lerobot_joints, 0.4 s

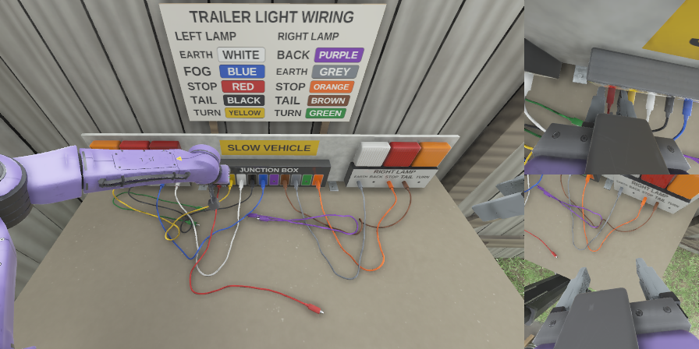R joints 126 101 90 121 -27 -127 38, 377 -406 302, 31 21 -93, 55 -84 0, 80. L joints 107 32 56 95 -92 -60 89, 625 145 65, 50 0 -86, 0 -100 0, 23. Torso joints 744. Base. Head 0 46. Camera 131 1 621, 69 1 -72, 1 -100 0
{"right_j1.pos": 126.2, "right_j2.pos": 101.1, "right_j3.pos": 89.9, "right_j4.pos": 121.0, "right_j5.pos": -27.2, "right_j6.pos": -127.2, "right_j7.pos": 37.7, "right_grip.pos": 85, "left_j1.pos": 107.2, "left_j2.pos": 32.2, "left_j3.pos": 56.0, "left_j4.pos": 94.7, "left_j5.pos": -92.0, "left_j6.pos": -60.0, "left_j7.pos": 88.5, "left_grip.pos": 25, "t1.pos": 744.2, "forward.pos": 0.0, "left.pos": 0.0, "turn_left.pos": 0.0, "pan.pos": 0.5, "tilt.pos": 46.4}

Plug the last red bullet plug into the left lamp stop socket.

{"right_j1.pos": 126.2, "right_j2.pos": 100.9, "right_j3.pos": 90.0, "right_j4.pos": 120.8, "right_j5.pos": -27.0, "right_j6.pos": -127.3, "right_j7.pos": 37.8, "right_grip.pos": 85, "left_j1.pos": 112.5, "left_j2.pos": 38.1, "left_j3.pos": 58.0, "left_j4.pos": 108.6, "left_j5.pos": -91.3, "left_j6.pos": -60.6, "left_j7.pos": 81.8, "left_grip.pos": 25, "t1.pos": 743.3, "forward.pos": 0.2, "left.pos": 0.0, "turn_left.pos": 0.0, "pan.pos": 0.5, "tilt.pos": 46.4}
